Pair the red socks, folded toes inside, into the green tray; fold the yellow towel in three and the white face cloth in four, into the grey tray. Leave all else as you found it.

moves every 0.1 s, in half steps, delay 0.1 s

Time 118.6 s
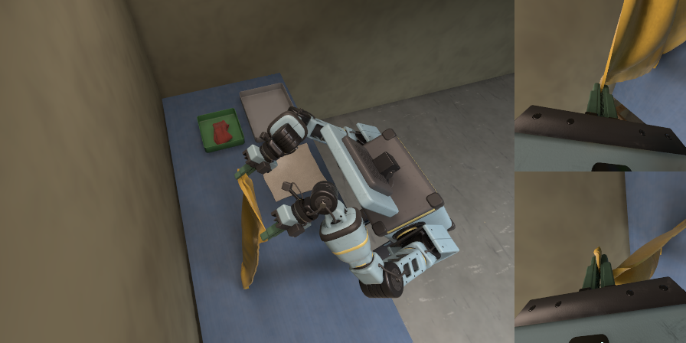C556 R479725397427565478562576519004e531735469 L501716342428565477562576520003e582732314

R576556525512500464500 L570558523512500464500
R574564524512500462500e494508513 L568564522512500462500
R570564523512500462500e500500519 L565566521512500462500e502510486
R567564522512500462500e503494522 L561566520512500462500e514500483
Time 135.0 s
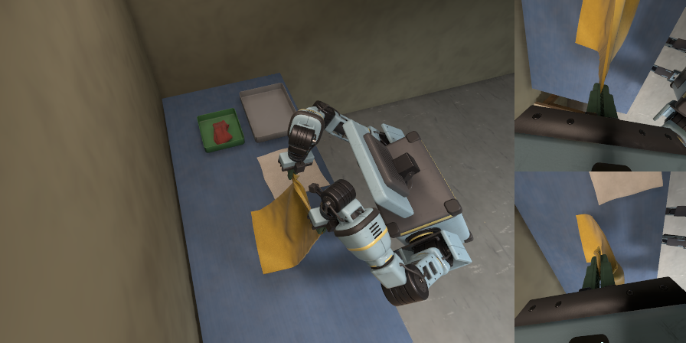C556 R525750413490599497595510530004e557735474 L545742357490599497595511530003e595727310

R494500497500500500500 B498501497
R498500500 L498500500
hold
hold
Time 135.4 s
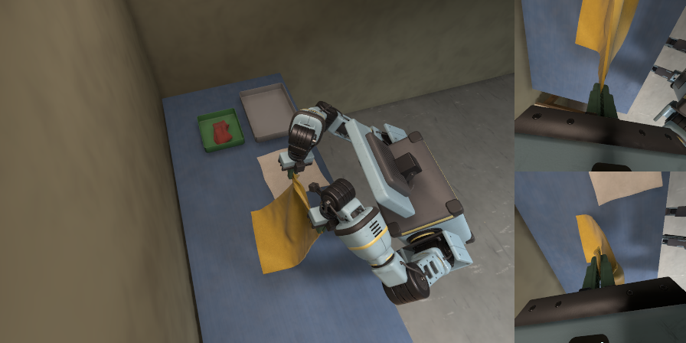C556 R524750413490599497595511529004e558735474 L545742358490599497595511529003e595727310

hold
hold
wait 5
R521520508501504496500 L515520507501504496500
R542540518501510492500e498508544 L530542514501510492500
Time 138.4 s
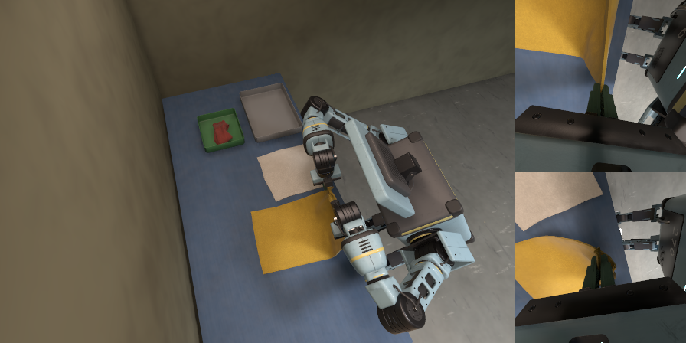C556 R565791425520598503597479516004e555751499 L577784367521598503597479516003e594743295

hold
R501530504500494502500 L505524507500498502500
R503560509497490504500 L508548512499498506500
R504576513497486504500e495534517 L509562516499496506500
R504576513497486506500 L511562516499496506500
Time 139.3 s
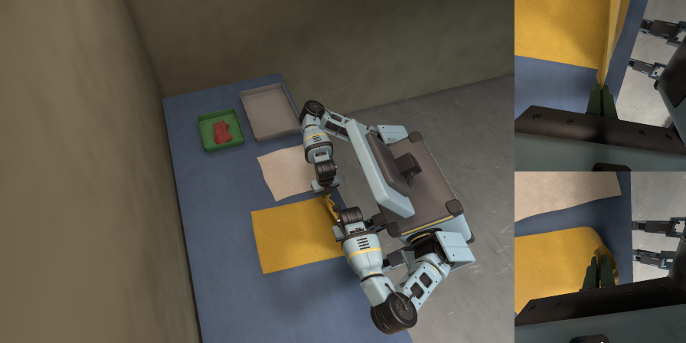C556 R565817429513599503593487535004e553765504 L579804372513599502597487520003e590749296

R453530492496472501500 L441528487
R447520488496470501500 L430522483
R445520488496470499500e494514489 L428526481501500496500
R445526488496470497500e493514484 L430536481501500494500
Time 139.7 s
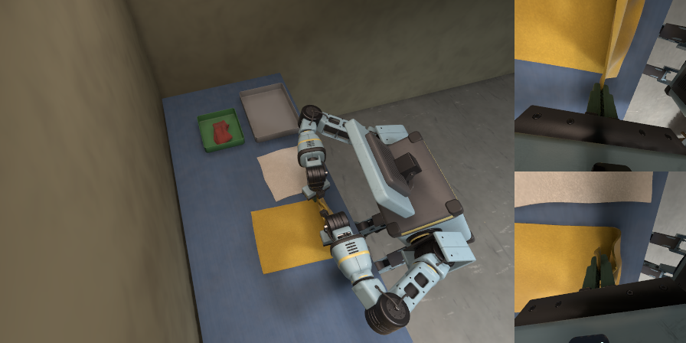C556 R555823427513599503583488554004e551770503 L565810369514599503597486520003e587754296

R448532487496470497500 L434546484501500492500
R451534489496470499500 L438550485502498490500e480532511
R461528491496474499500 L450548487e481524515
R471524493498480502500 L461544491500500498500
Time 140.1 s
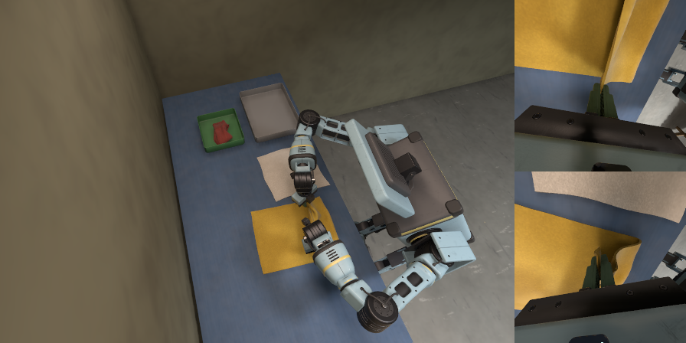C556 R545829425514599503572488569004e550773500 L553819367520598504596480521003e583760298

R477522494499486504500 L471540493
R478520496499488504500 L475540493500500502500
R482520497497488504500 L477542494
R484520497497488504500 L479542494500500502500
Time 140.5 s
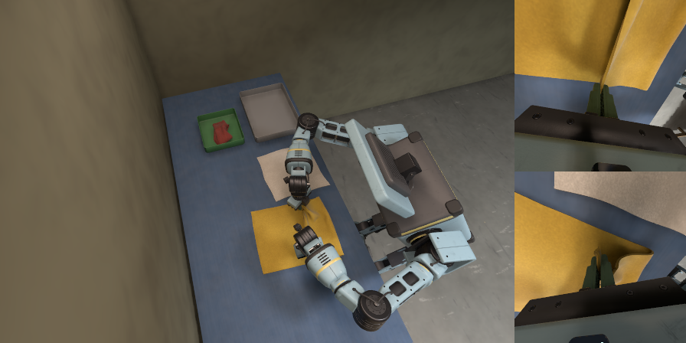C556 R540833424512599503564490576004e549776498 L547828365519598504596481520003e580765300

R484518497497490504500 L481542494500500502500
R484516497497490506514 L481538494499500504513
R484510501 L484524497
R484504507500498502524 L486506498500500502515
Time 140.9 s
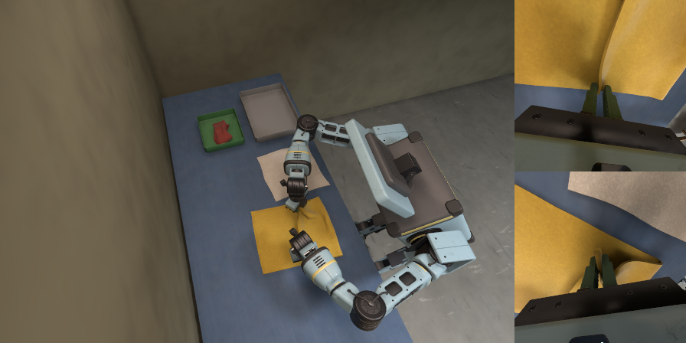C556 R536837424508600502559494581018e549778498 L542837364517598504596482520016e579771301

R481500513 L488496498e497494506
R477496516500500500514 L486492498500500500509e499490504
R472490517 L484486497
R472482517 L483476495
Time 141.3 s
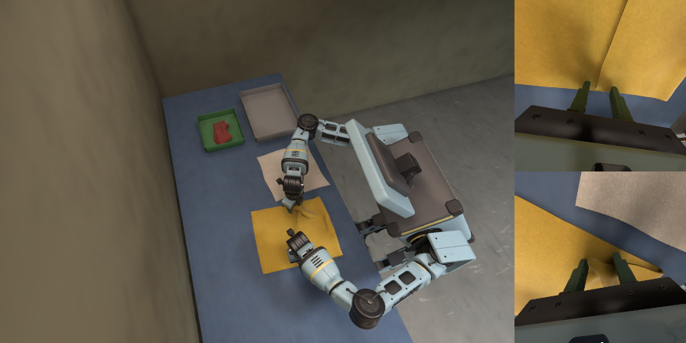C556 R532836427508600502558494581046e549778500 L539835364517598504596483520036e578769303

R477460514 L485462495
R482440509500502500494 L484450497500500500504
R470452499500514500500 L472458495500500502500
R453474490502528500500 L459474491499500504500
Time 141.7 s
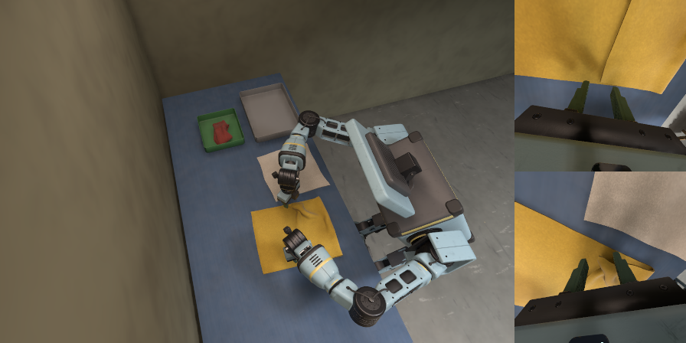C556 R526827429508600501562494578040e550774500 L535826363516599503596483520040e578766304

R445486488504534501500 L449486489499500506500e491492519
R444486486502534502500 L448488487499500506500e490490521
R446486486502534502500 L451486489497500506500
R443486488502534502500 L451484489497500506500
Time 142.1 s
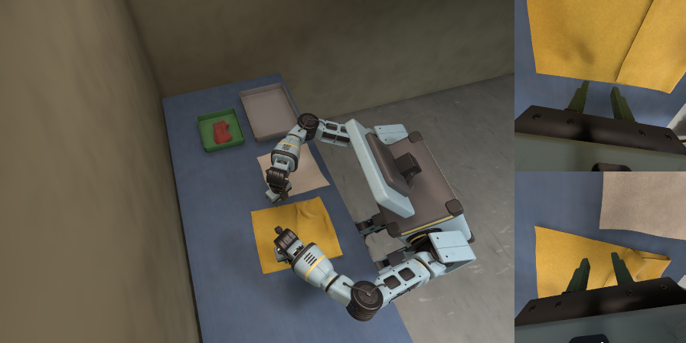C556 R515824426508600501578493563040e548773494 L525823361513599503597486520040e576765307

R443486488502534502500 L449484489499500506500
R443486488502536502500 L449486489499500506500
R446486486504536503500 L451486489499500506500
R446488486504534503500 L451486489499500506500
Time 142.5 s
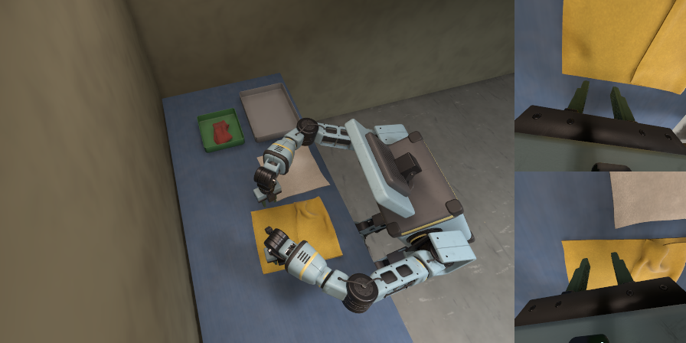C556 R502821424507600501593493537040e546771483 L513820359509600502597491521040e573765315

R453490490502528502500 L457488490499500506500
R463492491500522502500 L467492494
R478494496500512502500 L480494496
L494498499500500502500
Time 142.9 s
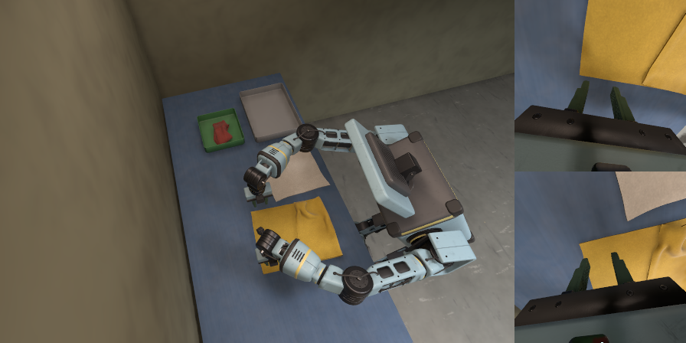C556 R494819422506600501598494521040e545770475 L506818357507600502598493521040e570765320

hold
hold
R533508506500502502497e502494537
R569518514502502502497
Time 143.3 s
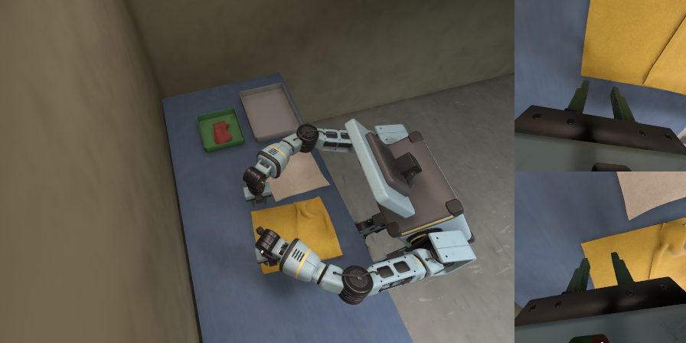C556 R494819422506600501598494521040e545770475 L506818357506600502598494521040e571765319

R592524521 L500498500
R600528522500500502500
R602528520
R602530520498502502500
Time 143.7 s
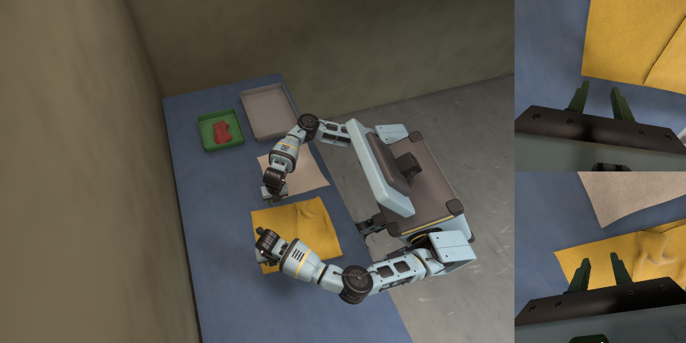C556 R517825426503600501598497521037e548771495 L506817357506600502598494521040e571765320

R596534519498502502500e517508554
R584540517
R553546510500500500500
R524552504
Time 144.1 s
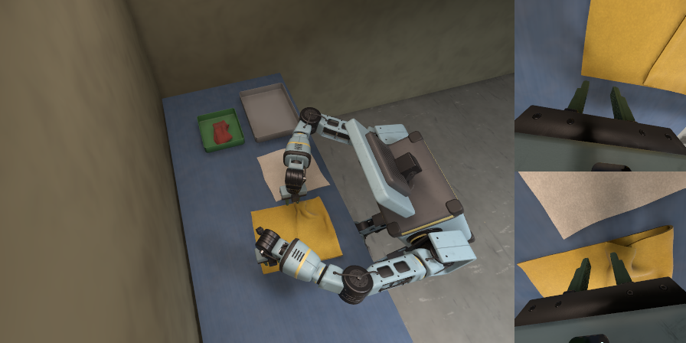C556 R534833429501600500598499520037e551774504 L506817357506600502598494521040e571765320

R506546501
R502536500500500498488
R506520501
R512508502500500498477
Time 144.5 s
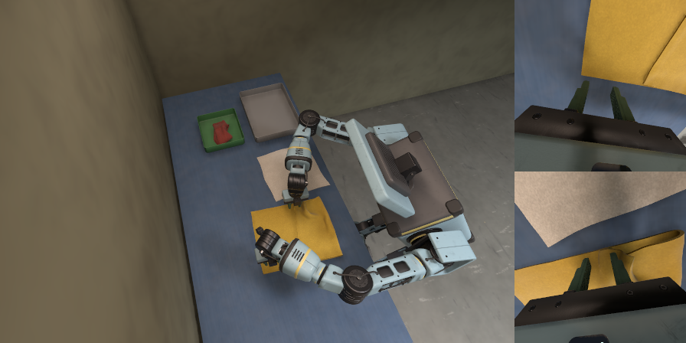C556 R535840429502600500598498520029e551777504 L506817357506600502598494521040e571765320

R514504502
R513504504501500496493
R515504505501500496493
R516506503501500496500
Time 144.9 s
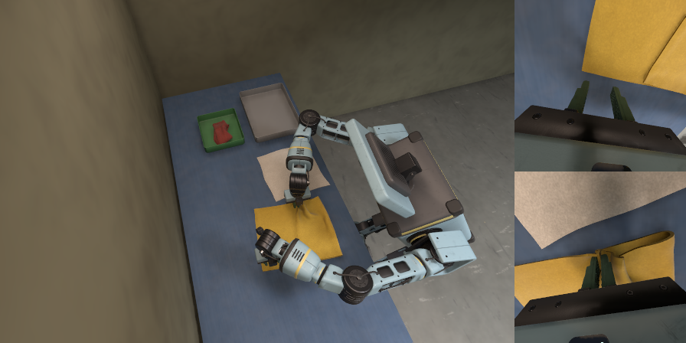C556 R537840430504600500598496520005e551778505 L506817357506600502598494521040e571765320

R510504502
R506502503
R502502502500500498490
hold
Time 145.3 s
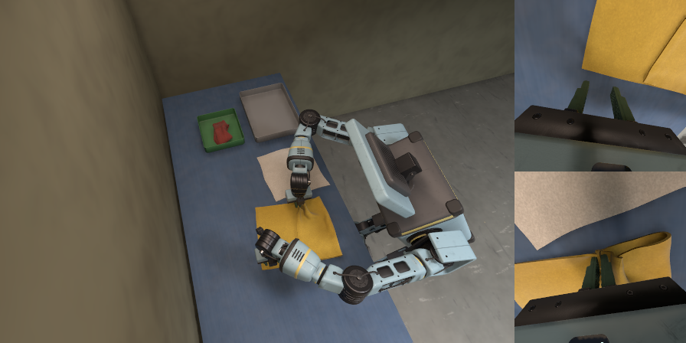C556 R539840430505600500598495520004e552778505 L506817357506600502598494521040e571765320

hold
hold
R490504498
R481504494
R475504493
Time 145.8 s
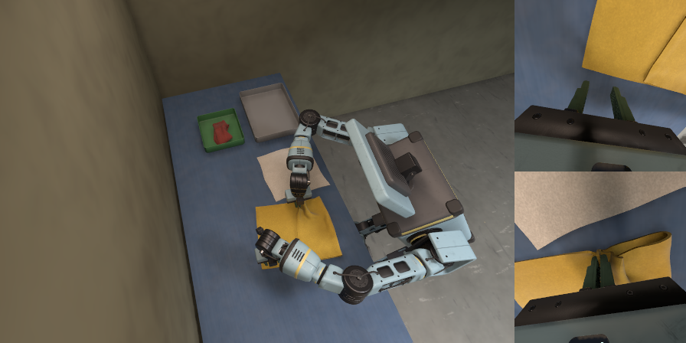C556 R538840430505600501598495520003e551778505 L506817357506600502598494521040e571765320

R473502493
R472496495
R474490497
R472488497
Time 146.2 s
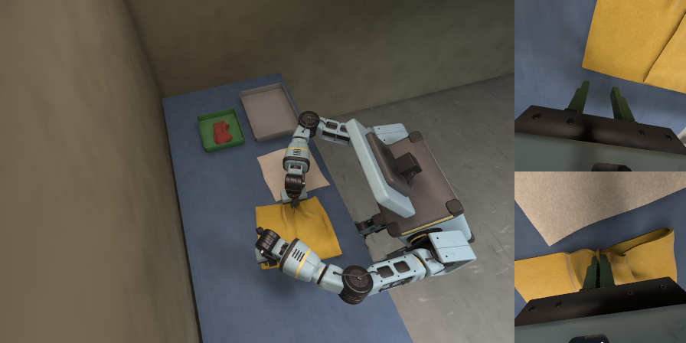C556 R533839429506600501598494520003e550778502 L506817357506600502598494521040e571765320

R472488495500500502512
R479492494
R484496497500500500520
R488496498
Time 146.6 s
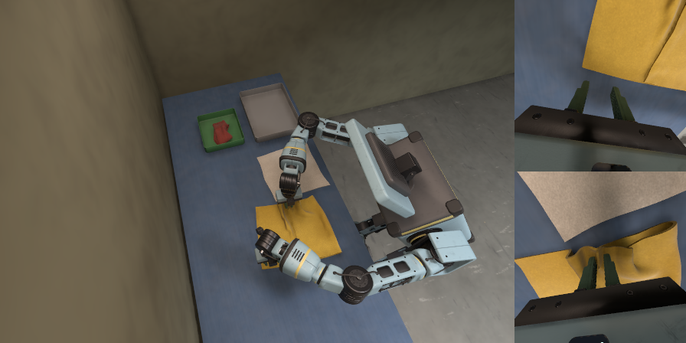C556 R527837428505600501598495520015e550777500 L506817357506600502598494521040e571765320

R488494498500500500509
R485486495
R482478497
R484462497
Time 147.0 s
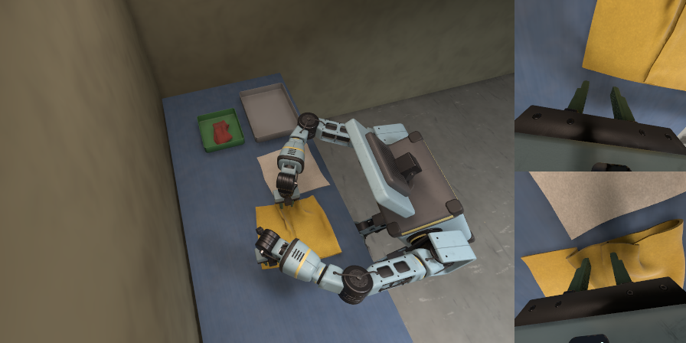C556 R524836427505600501598495520036e549777499 L506817357506600501598494521040e571765320

R482448497500500500504
R457450492
R427464489
R413470488500502498500
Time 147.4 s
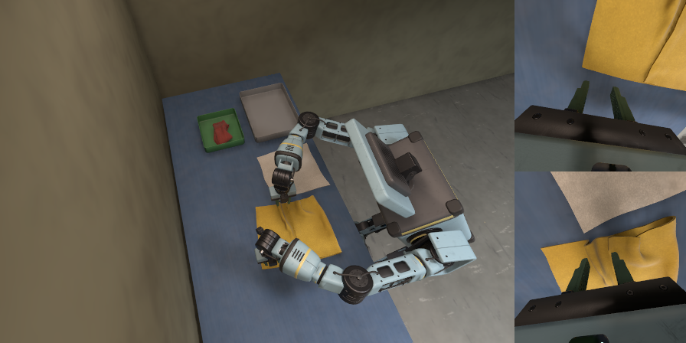C556 R519826427505600501598495520040e548773496 L506817357506600501598494521040e571765320

R413472488
R424474490
R440480493
R466490496
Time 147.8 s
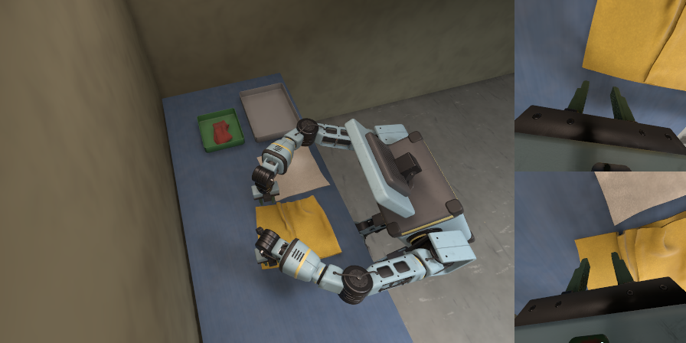C556 R501820424506600501598494519040e546771484 L506817357506600501598494521040e571765320

hold
hold
R500500500500500500500
hold
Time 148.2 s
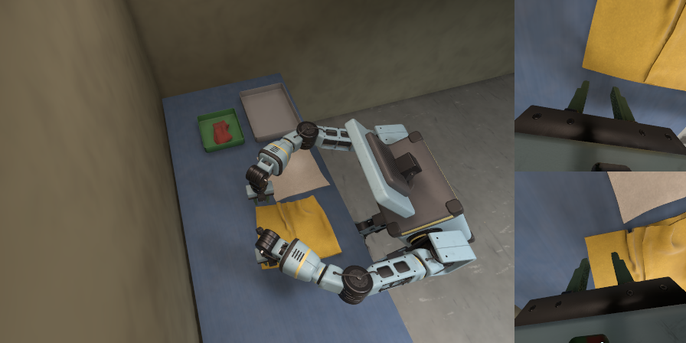C556 R496819424506600501598494519040e545770480 L506817357506600502598494521040e571765320

hold
R489516502500506500500 L485516503500510500500
R481534505500510500500 L470532509500520500500
R474548508500512500500 L459546513500528500500
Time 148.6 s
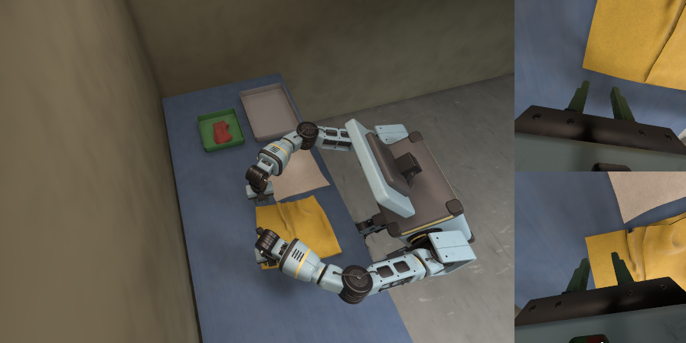C556 R495821424506600501599494516040e545772479 L504819358506600501599494516040e569768324

R472550507500514500500 L455548510500530500500
R477550506500512500500 L464550508500526502500
R483552503500508500500 L475550506500518502500
R492548501 L485548503
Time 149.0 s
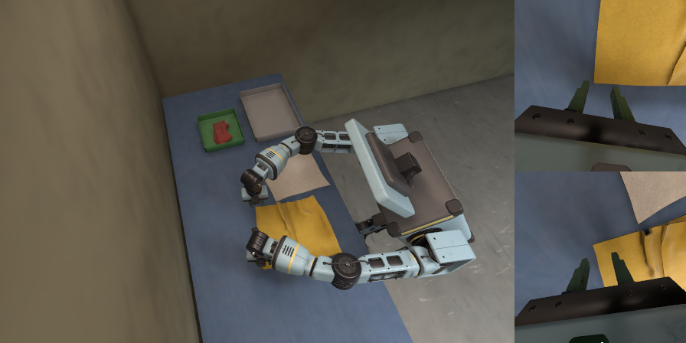C556 R490832426506600500600494507040e544777476 L496830360506600500600494496040e565776336

R498542502 L494544501
R500534502 L500538500
R502528500500502500486 L502528500498500500487
R506516499500502498500 L506516499498500498500
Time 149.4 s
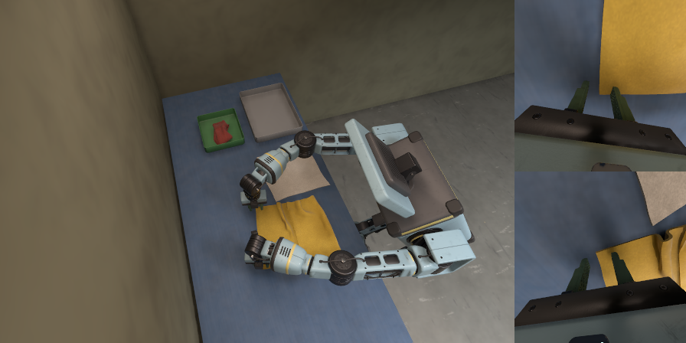C556 R489840426506600500600494507040e544781476 L495839360506600500600494494040e565780338

R512506502501500496480 L512506500499500496479
R514502502501500494500 L516506499501500494500
R514504501501500494493 L514506499501500494493
R516504501501500496493 L514506499501500496493
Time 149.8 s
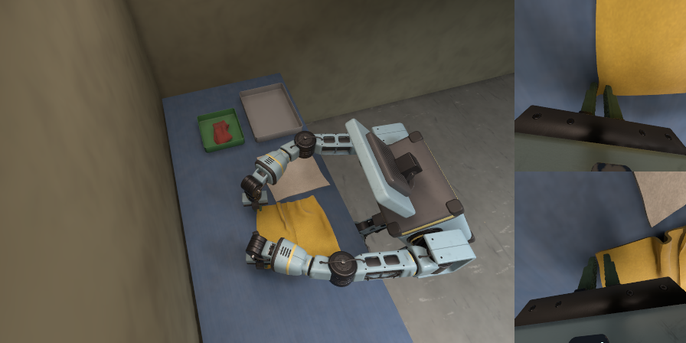C556 R491841426509600501599491506014e544782476 L497839360508600499599492494014e565780336

R516506503 L514508499
R510504502 L512506500
R504502501 L506504499
hold
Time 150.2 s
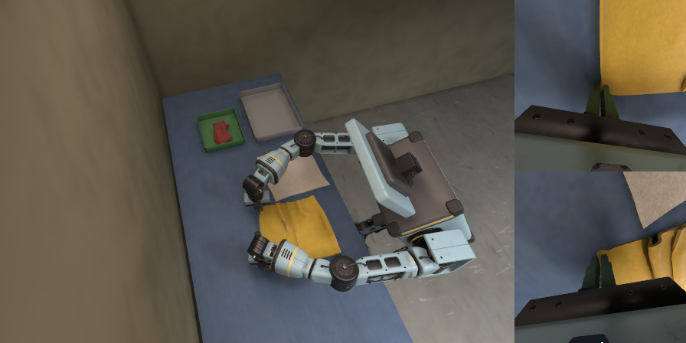C556 R494841426510599501599490506005e545782478 L499839360510600500599490494005e566780332

hold
hold
R502468500499498506500 L500468498499498506500
R502428500498496514500 L500430498498494514500
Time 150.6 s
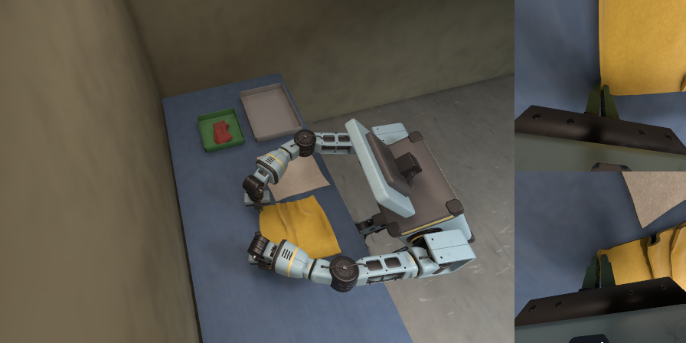C556 R494840426510599501599490506005e545782478 L499839360510600500599490494005e566780332

R500398498498496520495 L500402498498492520495
R499392496498496520500 L503394496498492520500
R496392491496496522500 L501392492498490520500
R492392488496496522500 L500392490498490522500e524442466
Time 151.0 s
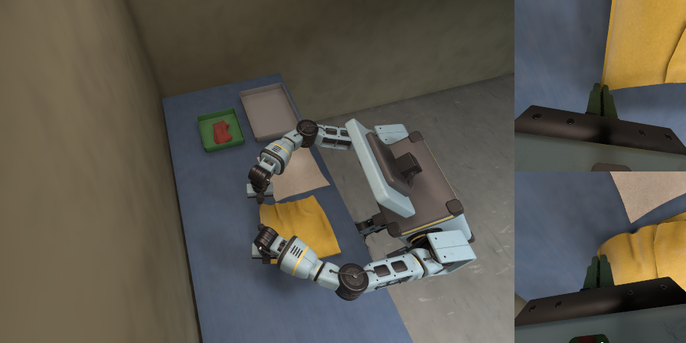C556 R494816425494600499599506509002e546769485 L500815359493600498600507501003e570766321

R492390486498496522500 L500394490498492522500e527440472
R495390485498496522500 L502394488498492522500e526442478
R493388484498496522500 L500390488500490522500e525442484
R492392486498496522500 L500392488500490522500
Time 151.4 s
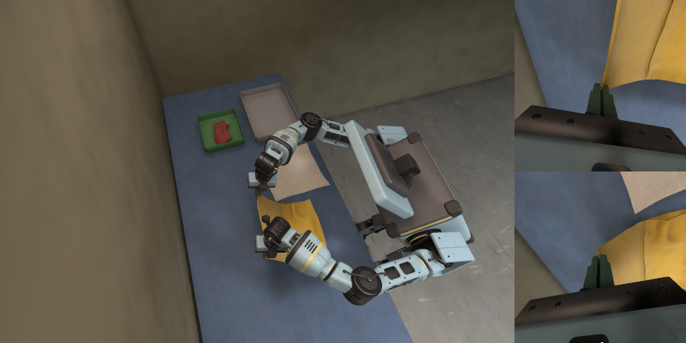C556 R492793422478597497597522512002e548758484 L500792356477597497597523508003e575754316

R492390486496496524500 L498392489498492522500
R490390486496496524500 L496392487498492522500
R488390488498496524500 L494392489498492524500
R488390488497498526500 L492390488497492526500e525448509
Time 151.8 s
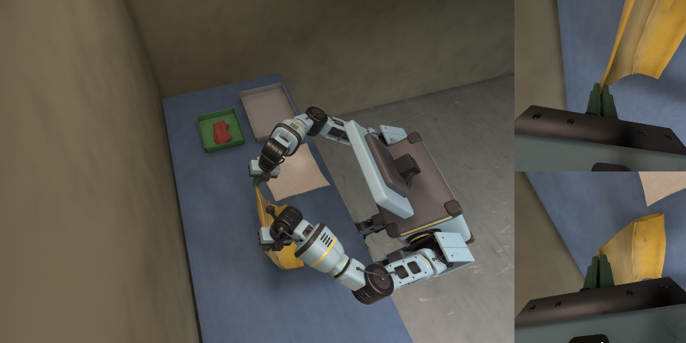C556 R490772419464593494592537514002e551750482 L500771354464593495592537512003e579747315

R486388489494498531500 L490390488495496530500
R485388491494500535500 L488386490494498535500
R483386495493500537500 L484386487493500539500e515480497
R481386493493500539500 L482386487493500539500e508490499
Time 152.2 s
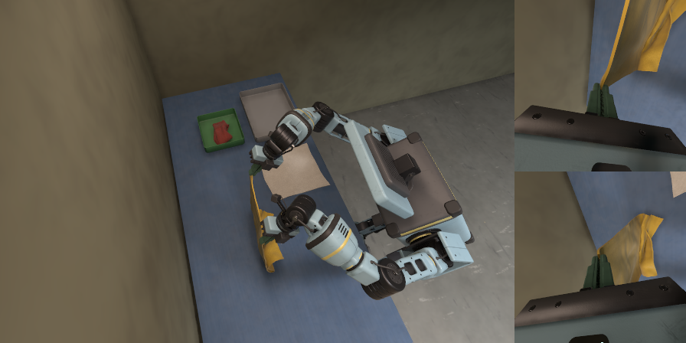C556 R486744417441580490579560513002e557738478 L497744352440580490579560513003e585736316

R479386492493500539500 L480388486493500539500e503492505
R479386494493500539500e517474485 L479386490491500539500e498494514
R478386496493500539500e509484481 L480386488491500539500e497492516
R478390498493502537500e508488477 L477390490493500539500
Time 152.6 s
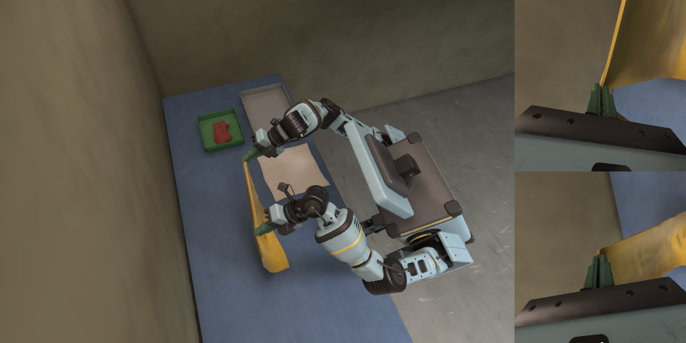C556 R482720416421560487559580510002e561732475 L493720349421560487559580509003e585734319

R480402498494502533500 L480400488494500535500e501486518
R484422497495500528500 L486420489495500528500e499490516
R490456500497500518500 L491456494497498516500e498496510
R496484501
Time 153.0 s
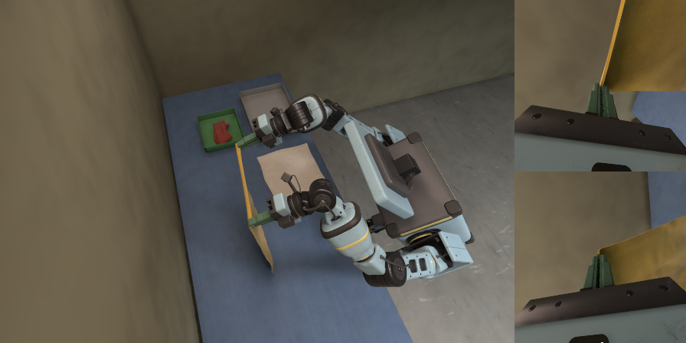C556 R479703415411543485542590507002e563729471 L490703348411543486542590507003e585732322

R497500504500502502500
hold
hold
hold
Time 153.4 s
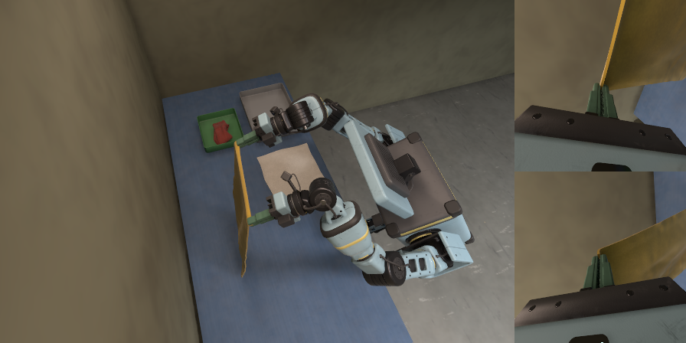C556 R479703415411542485541591507002e563729471 L490703348411542485542591507003e585732322

hold
hold
hold
hold
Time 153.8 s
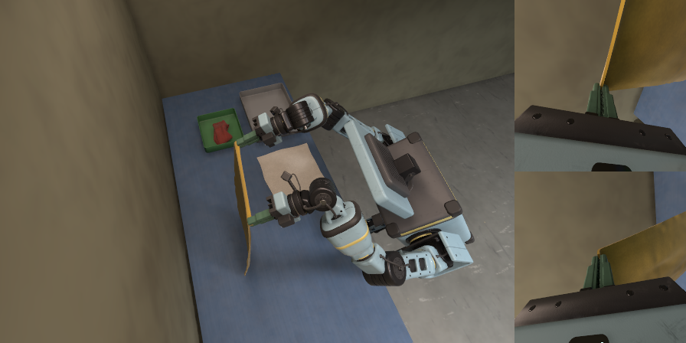C556 R479703415411542485541591507002e563729471 L490703348411542485542591507003e585732322

hold
hold
hold
hold
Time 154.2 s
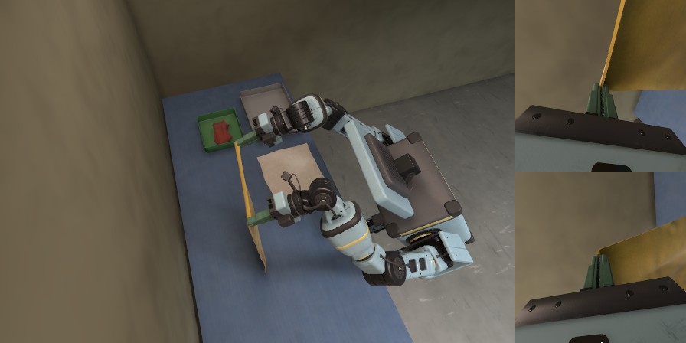C556 R479703415411542485541591507002e563729471 L490703348411542485542591507003e585732322

hold
hold
hold
hold
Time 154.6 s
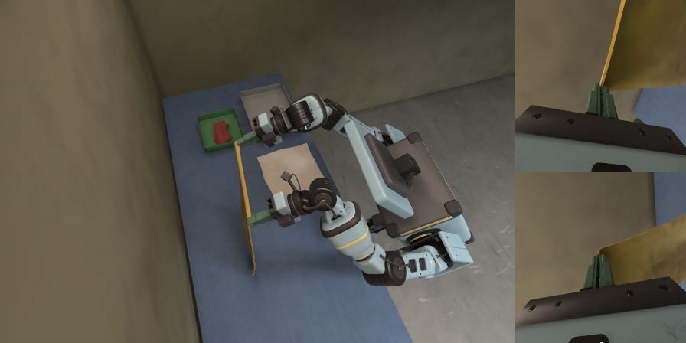C556 R479703415411542485541591507002e563729471 L490703348411542485542591507003e585732322

hold
hold
hold
hold
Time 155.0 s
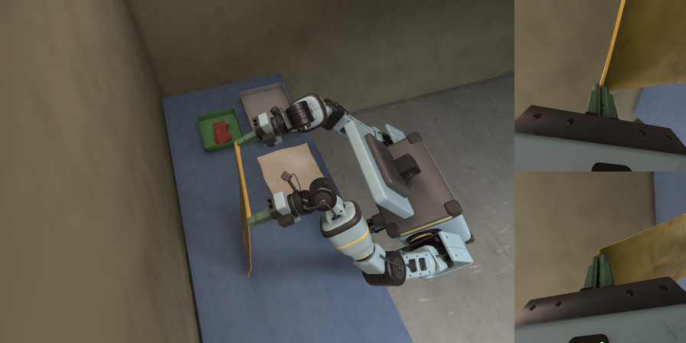C556 R479703415411542485541591507002e563729471 L490703348411542485542591507003e585732322

hold
hold
hold
hold
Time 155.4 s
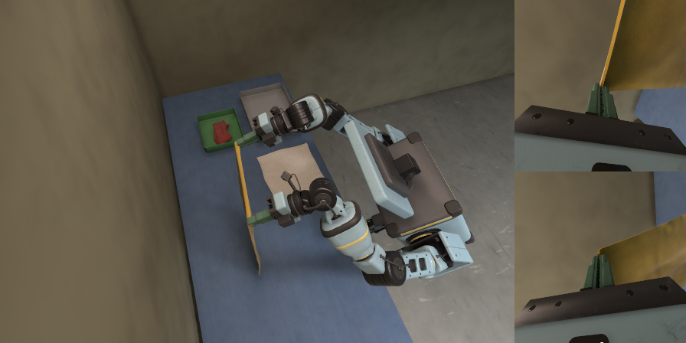C556 R479703415411542485541591507002e563729471 L490703348411542485542591507003e585732322

hold
hold
hold
hold
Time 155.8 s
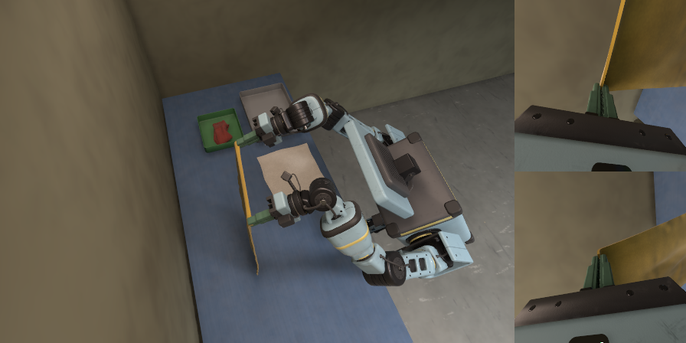C556 R479703415411542485541591507002e563729471 L490703348411542485542591507003e585732322

hold
hold
hold
hold
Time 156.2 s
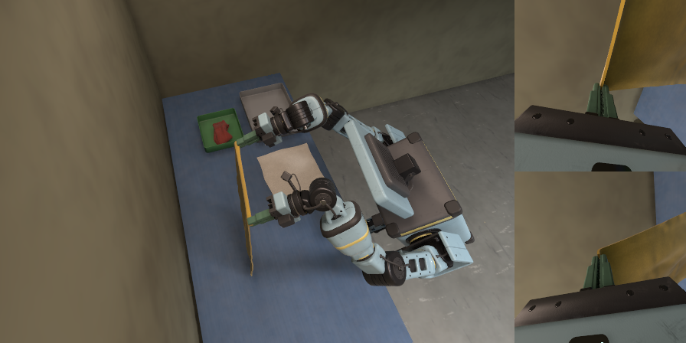C556 R479703415411542485541591507002e563729471 L490703348411542485542591507003e585732322

hold
hold
hold
hold
